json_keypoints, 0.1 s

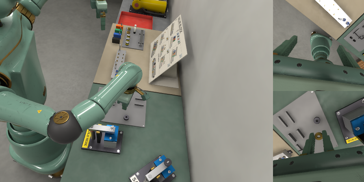R 561 -199 987, 1 1 -100, -48 -88 -1, 21. L 466 240 1146, 0 0 -100, 17 -98 0, 110. Base. Camera 447 -652 1653, 20 61 -76, 98 -16 13
{"right": {"points": [559.9, -200.4, 1106.8, 570.9, -181.2, 987.1, 551.3, -217.2, 986.6]}, "left": {"points": [466.2, 240.2, 1266.3, 477.2, 175.7, 1146.6, 454.7, 303.8, 1146.1]}, "base": [0.0, 0.0, 0.000]}

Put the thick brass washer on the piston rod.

{"right": {"points": [538.0, -241.4, 1131.3, 542.8, -231.4, 1011.4, 533.1, -249.4, 1011.2]}, "left": {"points": [466.0, 240.1, 1266.4, 477.1, 175.8, 1146.6, 454.6, 303.8, 1146.2]}, "base": [0.0, -0.1, 0.000]}
